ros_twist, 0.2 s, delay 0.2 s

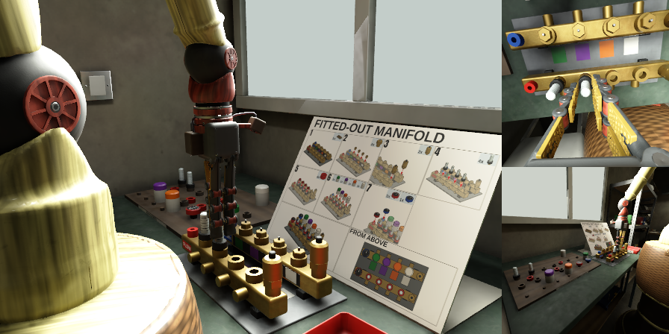R 285 211 962, 0 0 -100, 14 -99 0, 22. Base. Camera 104 -442 1215, 34 91 -22, 93 -36 -3

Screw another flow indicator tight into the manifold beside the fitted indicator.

twist: {linear: {x: 0.000, y: 0.000, z: 0.000}, angular: {x: -0.02, y: -0.01, z: 0.05}}
gripper: {position: 0.007}
cmd_vel: {linear: {x: 0.000, y: 0.000}, angular: {z: 0.00}}
